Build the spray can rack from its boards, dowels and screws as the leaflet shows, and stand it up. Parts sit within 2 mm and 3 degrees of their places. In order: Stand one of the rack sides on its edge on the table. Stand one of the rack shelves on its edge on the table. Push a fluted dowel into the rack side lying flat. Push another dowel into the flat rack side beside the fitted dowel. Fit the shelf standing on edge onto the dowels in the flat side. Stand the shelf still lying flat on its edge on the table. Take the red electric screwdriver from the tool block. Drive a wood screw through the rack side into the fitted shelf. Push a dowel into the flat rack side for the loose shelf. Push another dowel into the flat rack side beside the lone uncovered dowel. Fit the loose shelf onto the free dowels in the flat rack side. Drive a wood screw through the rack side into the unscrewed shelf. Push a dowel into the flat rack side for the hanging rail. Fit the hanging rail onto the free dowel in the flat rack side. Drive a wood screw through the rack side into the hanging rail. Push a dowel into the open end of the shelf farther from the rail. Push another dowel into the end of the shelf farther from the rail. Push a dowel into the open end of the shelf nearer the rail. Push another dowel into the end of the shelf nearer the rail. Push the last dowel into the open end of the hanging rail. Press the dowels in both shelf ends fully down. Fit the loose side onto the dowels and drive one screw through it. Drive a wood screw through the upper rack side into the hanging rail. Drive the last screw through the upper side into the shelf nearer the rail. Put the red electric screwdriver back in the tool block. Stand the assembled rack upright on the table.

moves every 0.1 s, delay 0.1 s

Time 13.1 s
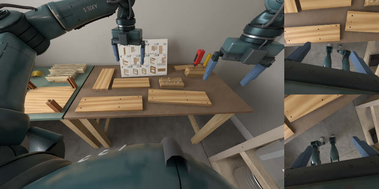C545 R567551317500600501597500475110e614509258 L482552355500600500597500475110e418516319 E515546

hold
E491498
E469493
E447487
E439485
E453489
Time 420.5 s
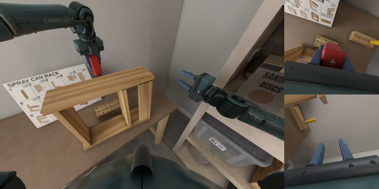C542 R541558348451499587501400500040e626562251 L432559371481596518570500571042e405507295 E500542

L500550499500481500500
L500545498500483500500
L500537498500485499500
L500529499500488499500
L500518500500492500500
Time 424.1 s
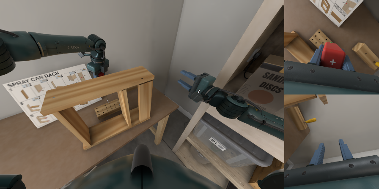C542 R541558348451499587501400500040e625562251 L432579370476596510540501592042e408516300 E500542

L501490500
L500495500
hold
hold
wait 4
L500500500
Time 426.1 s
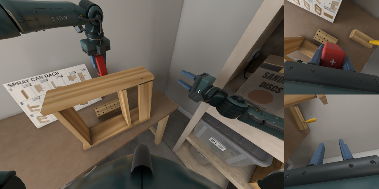C542 R541558348451499587501400500040e625562251 L442552366480596517567500575042e409504296 E500542

L521446491500520500500e512480492
L521446491500520500500e514482493
L521446491500520500500e517482493
L520446491500520500500e521482494
L521446490500520500500
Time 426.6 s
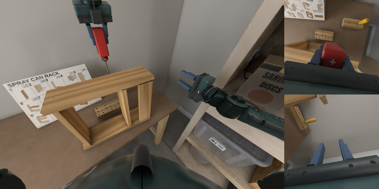C542 R541558348451499587501400500040e625562251 L453525362488597523589500546042e416494292 E500542

L521447490500520500500
L524454489500519500500
L527462487500519500500
L532474485501520500500
L536485482500520500500
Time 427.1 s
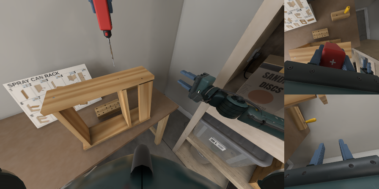C542 R541558348451499587501400500040e625562251 L465500356497597525599500512042e430486289 E500542

L541498480500520500500
L544507478500520500500
L543512479500518500500
L539513480500516500500
L532512484500513499500
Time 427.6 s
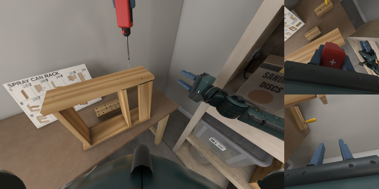C542 R541558348451499587501400500040e625562251 L485499346506597525597500476042e435485288 E500542

L525509487500510499500e504500500
L516506492500506500500e504499499
L510503495500504500500e504499499
L505501497e502500500
Le501500500
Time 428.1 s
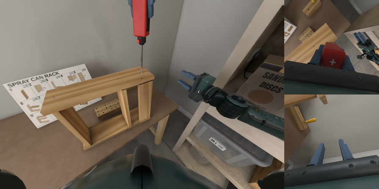C542 R541558348451499587501400500040e625562251 L497504340510596524592500461042e436485289 E500542

hold
hold
L499502500
L498506499
L498508499
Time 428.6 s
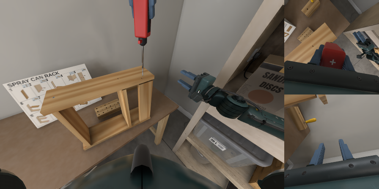C542 R541558348451499587501400500040e625562251 L497505340511596524592500461042e436485289 E500542

L499507499
L499506499
L500506499
L500508500
L500509500
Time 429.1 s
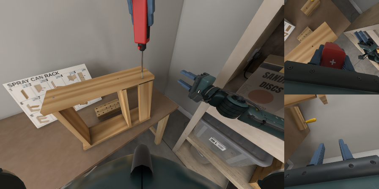C542 R541558348451499587501400500040e626562251 L497509339511596524592500461042e433487290 E500542

L499506500
hold
L500499499
hold
hold
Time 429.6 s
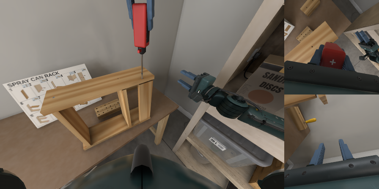C542 R541558348451499587501400500040e625562251 L497511339511596524592500461042e432487290 E500542

hold
hold
L500504500
L500510500
L500513500
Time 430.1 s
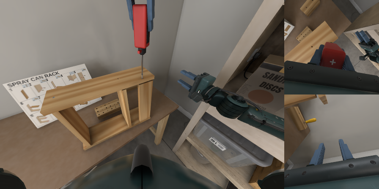C542 R541558348451499587501400500040e625562251 L497512339511596524592500461042e431488291 E500542

L500511500
L500515500
L500518502
L500519503
hold
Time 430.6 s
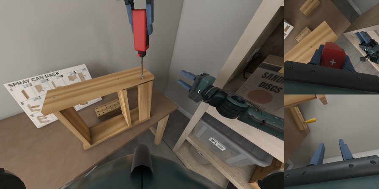C542 R541558348451499587501400499040e625562252 L497514339512596526592499461042e429489292 E500542

L501519504
L501519504
L501519504
L501519504
L501519504
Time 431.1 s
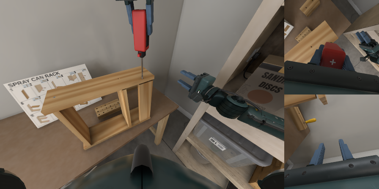C542 R541558348451499587501400499040e625562252 L497514339512596526592499461042e429489292 E500542

L501519504
L501519504
L501519504
hold
L501519504
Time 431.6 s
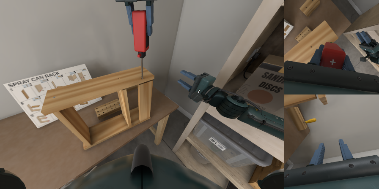C542 R541558348451499587501400499040e625562252 L497514339511596526592499462042e429489292 E500542

hold
L501519504
hold
L501519504
hold
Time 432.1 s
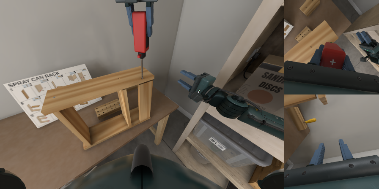C542 R541558348451499587501400499040e626562252 L497515339511596526592499462042e428489292 E500542

hold
L501519503
hold
hold
L501518504
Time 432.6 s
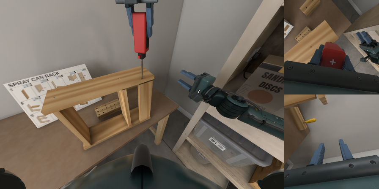C542 R541558348451499587501400499040e626562252 L497515339511596526592499462042e428489292 E500542

hold
hold
hold
hold
hold
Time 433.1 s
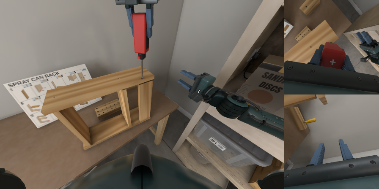C542 R541558348451499587501400499040e626562251 L497516339511596526593499462042e428489292 E500542

L502515505
L502515506
hold
hold
hold
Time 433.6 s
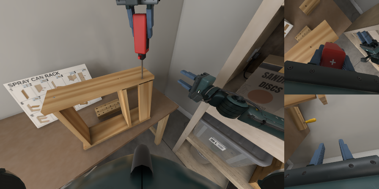C542 R541558348451499587501400499040e626562251 L497516340511596524593499462042e429490292 E500542

L501514505
L501514505
L501514504
L501515504
hold
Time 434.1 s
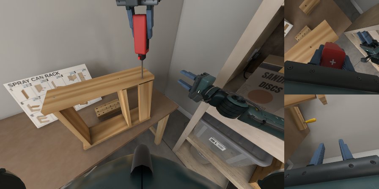C542 R541558348451499587501400499040e626562251 L497517340511596524593499462042e429490293 E500542

hold
hold
L501515504
hold
hold
